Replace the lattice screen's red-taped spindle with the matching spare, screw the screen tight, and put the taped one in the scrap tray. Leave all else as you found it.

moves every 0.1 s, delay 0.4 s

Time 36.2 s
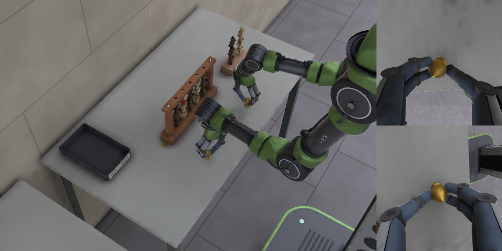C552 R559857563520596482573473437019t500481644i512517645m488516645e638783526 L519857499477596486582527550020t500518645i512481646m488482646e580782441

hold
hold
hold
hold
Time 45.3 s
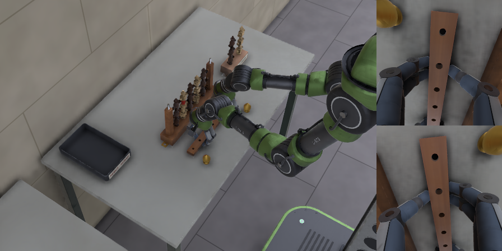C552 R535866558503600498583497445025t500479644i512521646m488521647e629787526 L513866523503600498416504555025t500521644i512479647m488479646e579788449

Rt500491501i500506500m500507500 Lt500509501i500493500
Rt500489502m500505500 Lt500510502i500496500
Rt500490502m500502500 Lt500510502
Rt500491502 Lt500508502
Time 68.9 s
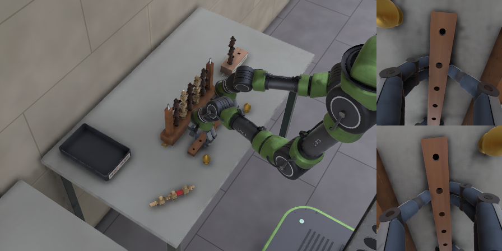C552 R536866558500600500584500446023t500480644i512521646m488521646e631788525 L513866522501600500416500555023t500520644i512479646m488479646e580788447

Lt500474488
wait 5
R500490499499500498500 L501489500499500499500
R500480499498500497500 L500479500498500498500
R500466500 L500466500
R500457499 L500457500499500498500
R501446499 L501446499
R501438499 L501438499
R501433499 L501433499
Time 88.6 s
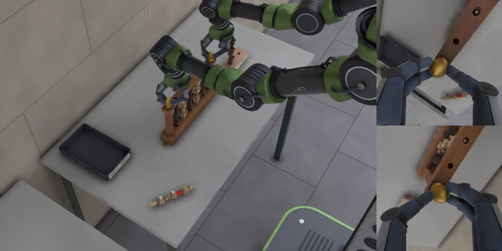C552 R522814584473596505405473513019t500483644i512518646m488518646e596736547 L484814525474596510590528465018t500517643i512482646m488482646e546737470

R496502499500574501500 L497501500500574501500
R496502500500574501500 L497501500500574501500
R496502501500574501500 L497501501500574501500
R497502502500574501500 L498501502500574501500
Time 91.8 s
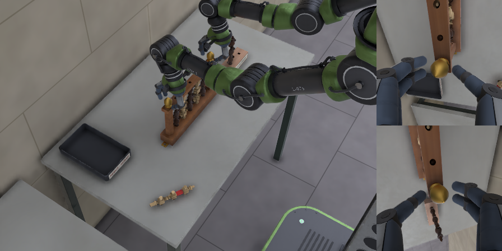C552 R521814584474596510410472533042t500470646i512529647m488529647e596736547 L483814525477596515581527448041t500530646i512472646m488471646e546737470

R500499501500427500500 L501499501501426500500
R500499501501427500500 L500499500501426500500
R499498500501427500500 L499498500501427500500
R499499499501427500500 L499499500501427500500
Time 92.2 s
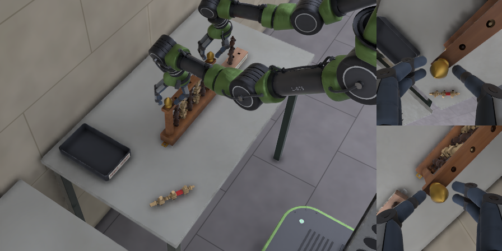C552 R521814585477596486418473450042t500470646i512529647m488529647e596737547 L483814526474596491591528530041t500530646i512472646m488471646e546738470

R499499499501427500500 L499499500501427500500
R499499499501428501500t500505500i500496500m500496500 L499499500501429500500t500496500i500503500m500503500
R499499499501436501500t500513500i500488500m500488500 L499499500501437500500t500488500i500511500m500511500
R499499499500448501500i500488500m500488500 L499499500501448501500t500488500m500511500
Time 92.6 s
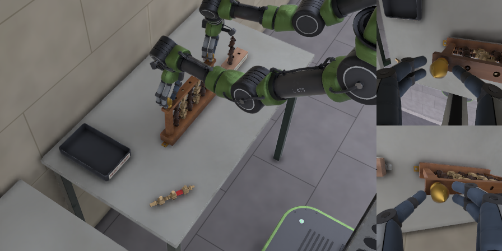C552 R521814585497596473487473405042t500470646i512529647m488529647e598738546 L483814526490596474534527590041t500530646i512472646m488471646e547739469

R500499500500467501500t500505498i500496499m500496499 L500499499500467501500t500497499i500502500m500502500
Rt500514494i500489496m500489496 L501499499500484501500t500487495i500509497m500509497
R501499500500495500500t500523488i500481492m500482492 Lt500478489i500517493m500518493
Rt500526487i500478491m500479491 L502499500500499500500t500471484i500524490m500524490
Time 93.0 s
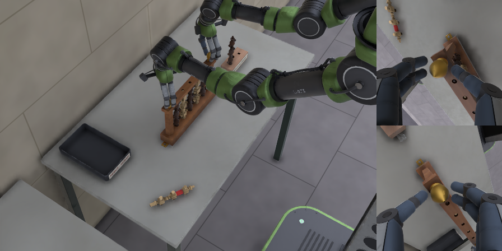C552 R520814585517596480562473426028t500478646i512522647m488523647e599739546 L482814526513596476457527586029t500523646i512477646m488477646e548740468

Rt500520491i500482493m500483493 Lt500472485i500524490m500524490
R502497499t500518493m500483494 Lt500472485i500524490m500525490
Rt500521490i500480492m500481492 L502497499m500525489
Rt500521491m500481493
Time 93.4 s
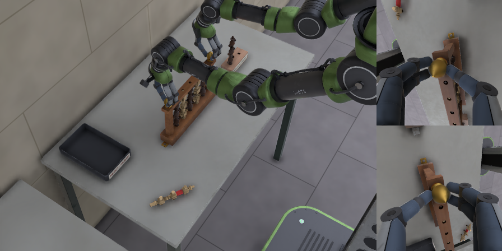C552 R520815585521596483576473441019t500483644i512519646m488519646e599739546 L482814526517596479439526575020t500517644i512481646m488480646e548741468

Rt500519492i500482493m500484494
hold
hold
R502497500500515500500 L503497500500515500500
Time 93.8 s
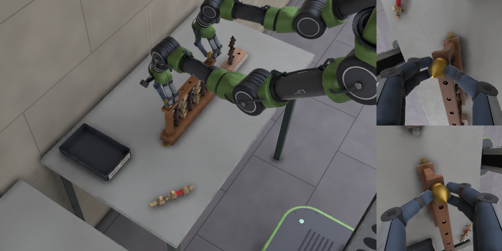C552 R520815585521596484576473441019t500483644i512519646m488518646e599740546 L482814526517596479439527575019t500517643i512481645m488481646e548741468

R503498501500532500500 L504498500500532500500
R504498501500551500500 L505498500500551500500
R505497500500563500500m500483494 L505498499500563500500
R506497500500570500500t500521491i500480492m500481493 L506498499500570500500
R506498499501573500500t500523490i500480492m500481492 L506498498500573500500
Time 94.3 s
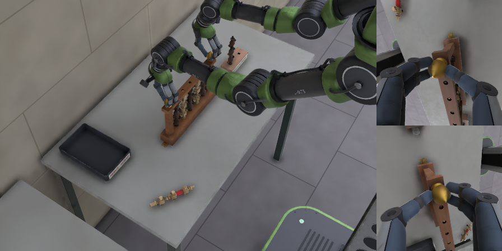C552 R520815585520596481570473434019t500483644i512519646m488519646e599740546 L482814526515596478446527580019t500517643i512482645m488481646e548741468

R505498498501573499500t500525488i500478491m500479491 L505498497500573500500
R505498497500573499500t500522490i500480492m500481492 L504498496500573499500
R504498497500573500500t500524488i500478491m500479491 L503498495500573499500
R504498496500573500500t500526488 L502498495500573499500
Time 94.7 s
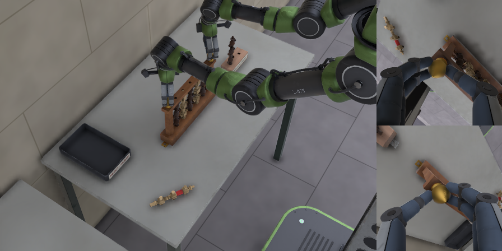C552 R521815585501596473506472404019t500482644i512519646m488518646e599739546 L483814527495596473516527595018t500517643i512482646m488481646e548740468

R503498496500573500500 L501498495500573500500
R502498495499573500500t500525488i500478490 L500498495499573500500
R501498495499573500500 L499498495499574500500
R500498495499573500500 L498498495499574500500
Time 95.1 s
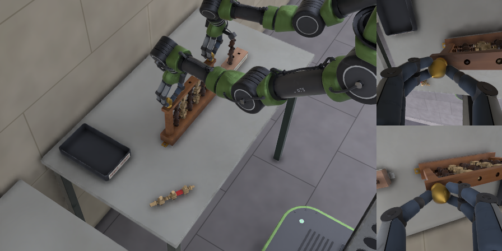C552 R522815585480596482429473435019t500482644i512519646m488518646e597738546 L484814526476596487584527548018t500517643i512482645m488481646e547739469

R499498496499573500500 L497498496499573500500
R498498496500573500500 L497498497499573501500
R497498497500574501500 L496498498500573501500
R497498497500574501500 L496498499500574501500
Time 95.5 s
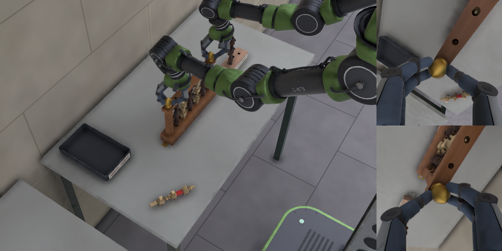C552 R522815584473596504405473514019t500482644i512518646m488518646e596736547 L484814525475596511590527465018t500517643i512482645m488481646e546737470

R496498498500574502500 L496498500500574501500
R496498499500573501500 L496498501500574502500
R496498500500573501500 L497498502500574502500
R497498501500573502500 L498498503500574502500t500472486i500524489
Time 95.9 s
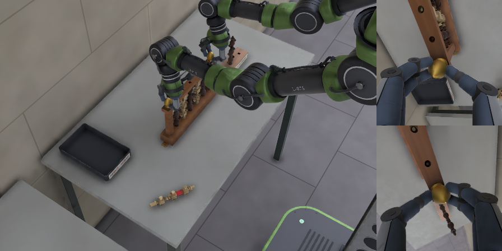C552 R522815583487596524451473583019t500482644i512518646m488518646e596736548 L483815525493596526530527408018t500517643i512482645m488481646e546737470

R497498502501574502500 L498498503501573502500
R498498503501574501500 L499498504501573501500
R499498503501573501500 L500498504501573501500
R500498504501571501500 L501498504501572501500
